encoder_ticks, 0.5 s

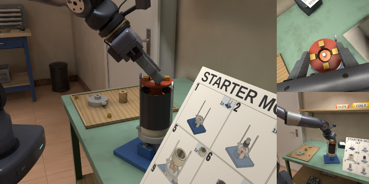R joints 15 12 89 22 42 147, 565 -76 223, 66 8 -75, 13 -99 0, 59. Torso joints 423. Camera 577 -656 394, -9 93 -35, 100 9 -1
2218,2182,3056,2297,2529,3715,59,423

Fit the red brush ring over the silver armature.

2219,2188,3075,2310,2507,3698,50,423
